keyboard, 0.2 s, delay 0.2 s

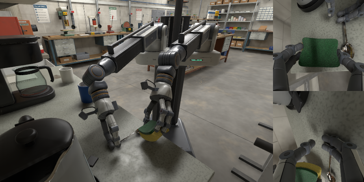R -68 351 337, 36 70 -62, -34 72 61, 14, tips 0 -16 145, 12 15 147, -12 15 147. L 53 309 367, -27 72 -63, -43 50 75, 73, tips 0 47 145, 12 -42 147, -12 -44 147. Camera 377, 0 44 90, 100 0 0

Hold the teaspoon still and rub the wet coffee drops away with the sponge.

R> z8 L> a5 r2 w6 k1 e6 l4 x16
